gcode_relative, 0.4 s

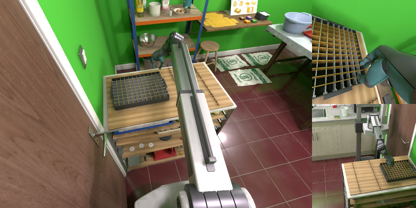R 853 9 1058, -2 -2 -100, 57 82 -3, 26, tips 15 27 122, 24 68 124, 6 68 123, -8 31 78, -18 32 70. Base. Head -10 50. Camera 30 158 1673, 63 -11 -77, -17 -99 0

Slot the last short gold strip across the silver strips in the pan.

G91 G1 X1.1 Y-20.3 Z35.3 A0.0 B0.0 C0.0 S29.8
